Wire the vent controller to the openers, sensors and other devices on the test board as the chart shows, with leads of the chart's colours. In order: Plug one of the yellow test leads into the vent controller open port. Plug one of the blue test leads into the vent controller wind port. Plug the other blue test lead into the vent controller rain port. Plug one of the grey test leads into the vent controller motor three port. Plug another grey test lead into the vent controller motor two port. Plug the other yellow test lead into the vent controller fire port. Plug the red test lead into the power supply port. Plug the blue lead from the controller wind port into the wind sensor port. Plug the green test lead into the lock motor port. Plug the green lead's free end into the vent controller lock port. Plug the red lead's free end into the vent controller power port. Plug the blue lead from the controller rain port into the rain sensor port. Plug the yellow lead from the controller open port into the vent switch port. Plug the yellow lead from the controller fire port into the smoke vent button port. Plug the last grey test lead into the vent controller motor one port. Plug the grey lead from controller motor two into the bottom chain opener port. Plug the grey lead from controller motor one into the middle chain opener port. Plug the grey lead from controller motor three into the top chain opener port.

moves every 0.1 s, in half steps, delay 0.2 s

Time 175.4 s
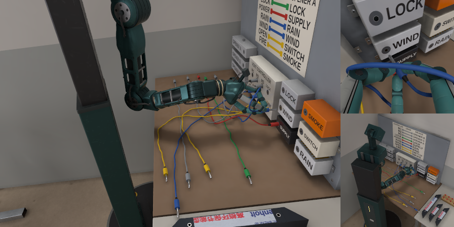C531 R572617439581548467443552436013t500488650i514508651m487508652e456613473

hold
hold
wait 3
R507498501501504493500
R511498502501508487500
R516500504
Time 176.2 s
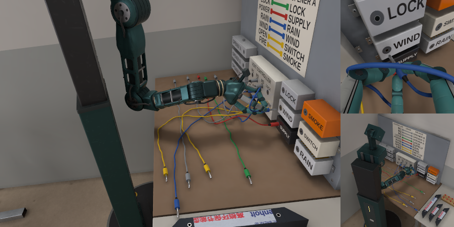C531 R572617439582548467444552436013t500488650i514508651m487508652e456613473

R517500502500504497500
R521498501
R518502501
R513500501
hold
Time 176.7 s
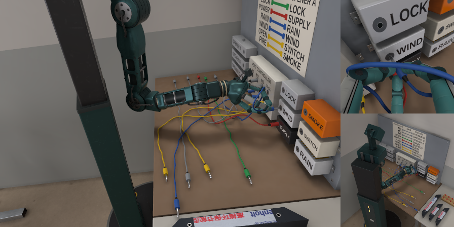C531 R577617439582544464444555439013t500488650i514508651m487508652e458613472

hold
hold
R501502499t500502499i494496497m507496497
Rt500506497i488493494m513493493
R504502498t500511495i482490490m518489489
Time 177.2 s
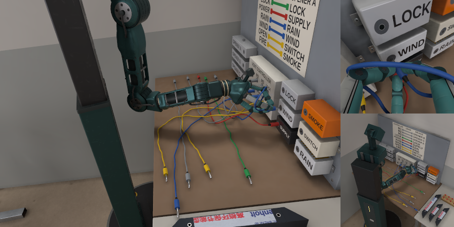C531 R578617439582543464444556439013t500488650i514508651m487508652e459613471

R508500500i482489489
R510500501m518489489
R513502501t500504498i482489489m519489489
hold
hold
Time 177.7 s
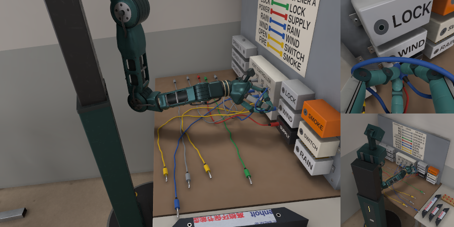C531 R578617439582544464444556439006t500496647i513508651m488507651e460613471

Ri481489489
hold
R508500500t500504498m519489488
R511500500t500505497i480489488m520488487
R514500500
hold
